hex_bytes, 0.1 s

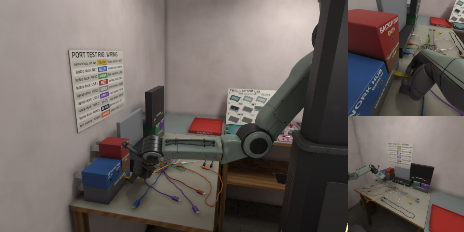R -163 518 851, -49 87 5, 27 10 96, 7, tips 23 37 129, 24 75 130, 8 52 89, -13 48 80. Base. Camera 545, 0 27 96, 100 -1 0

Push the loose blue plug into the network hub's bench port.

7D27AA7B68937CA6D8F0D800800800800800800800800800800800800800800800
